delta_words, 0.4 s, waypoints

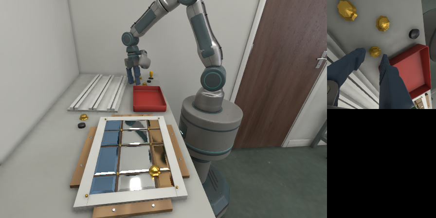R -130 366 986, 18 97 -14, 79 -22 -57, 41. Base. Camera 405, 4 48 88, 100 -8 0

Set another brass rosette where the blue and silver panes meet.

R right 1 down 5 away 3 cw 1 close 10 B500500500
